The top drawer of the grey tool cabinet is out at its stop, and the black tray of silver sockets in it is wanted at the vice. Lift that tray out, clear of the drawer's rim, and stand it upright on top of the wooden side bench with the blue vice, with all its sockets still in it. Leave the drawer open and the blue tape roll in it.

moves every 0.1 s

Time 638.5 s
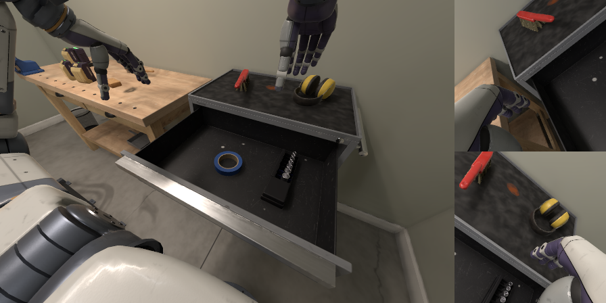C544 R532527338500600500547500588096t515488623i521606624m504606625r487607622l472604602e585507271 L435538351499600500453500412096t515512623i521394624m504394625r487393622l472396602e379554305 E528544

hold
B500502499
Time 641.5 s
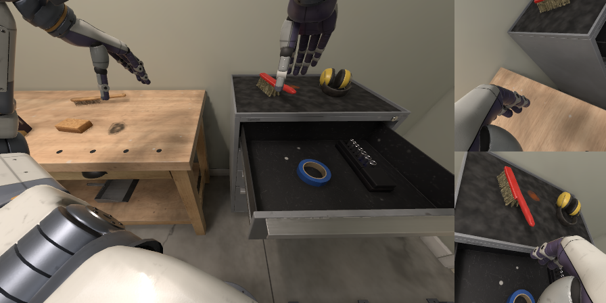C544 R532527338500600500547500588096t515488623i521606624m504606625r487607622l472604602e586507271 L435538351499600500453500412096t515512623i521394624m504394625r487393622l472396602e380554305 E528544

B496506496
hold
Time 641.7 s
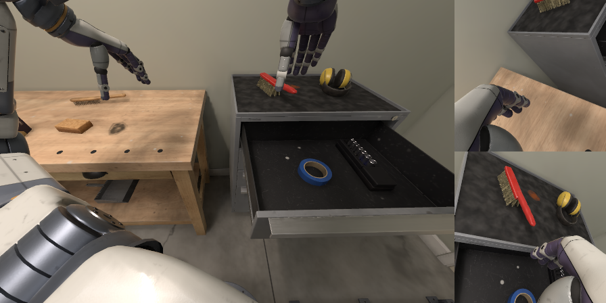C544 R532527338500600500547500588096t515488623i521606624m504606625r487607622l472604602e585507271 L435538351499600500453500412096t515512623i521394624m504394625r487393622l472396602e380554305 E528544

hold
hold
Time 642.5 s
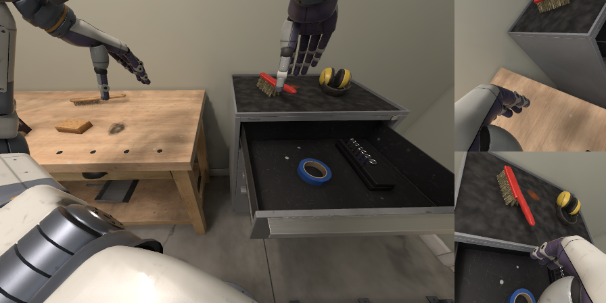C544 R532527338500600500548500588096t515489623i521605624m504606625r487606622l472603603e585507271 L435538351499600500453500412096t515512623i521394624m504394625r487393622l472396602e379554305 E528544

R515504502500504500500t500518504i500491503m500494501l500498501e507492489
R525507502500507500500t500502501i500498501m500497500e511489484
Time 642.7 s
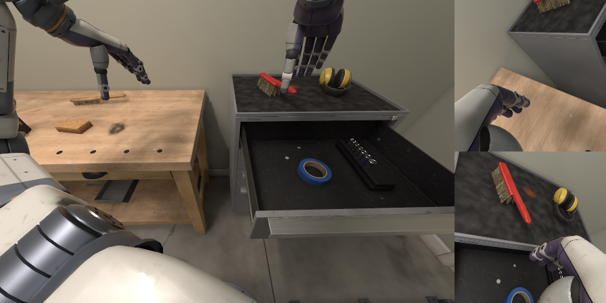C544 R536528339500600500551500586090t515497625i521601626m504603626r488603622l472602603e586505269 L435538351499600500453500412096t515512623i521394624m504394625r487393622l472396602e380554305 E528544

R534510502500509500500e516493485
R543511503500511500500e520501488
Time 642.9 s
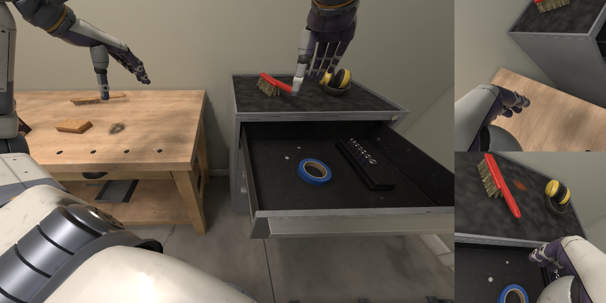C544 R544531339500600500557500582094t515493625i521602626m504602625r488603622l472602603e589504266 L435538351499600500453500412096t515512623i521394624m504394625r487393622l472396602e379554305 E528544

R549514505500512500500l500499501
R551515505500513500500
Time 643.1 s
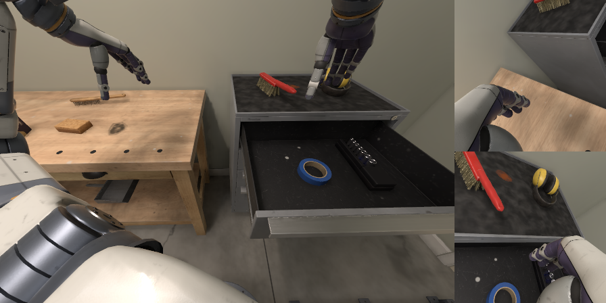C544 R555534340500600500564500577095t515492624i521602625m504603625r488603622l472602604e594505263 L435538351499600500453500412096t515512623i521394624m504394625r487393622l472396602e379554305 E528544

R551515505500514500500l500500501
R551514505500514500500
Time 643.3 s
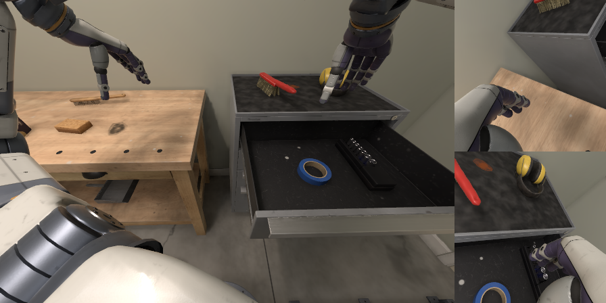C544 R566537341499600500572500570096t515492624i521602625m504603625r488603622l472601604e599507262 L435537351499600500453500412096t515512623i521394624m504394625r487393622l472396602e379554305 E528544

R551514505500513500500
R551514505500513499500
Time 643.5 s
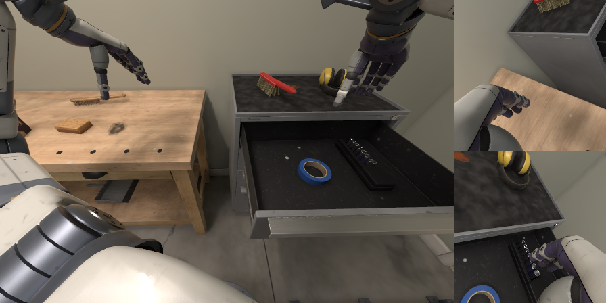C544 R576540342499600500578501562096t515492624i521602625m504603625r488603622l472600604e603510260 L435537351499600500453500412096t515512623i521394624m504394625r487393622l472396602e379554305 E528544

R551515505500513499500
R551515505500514499500
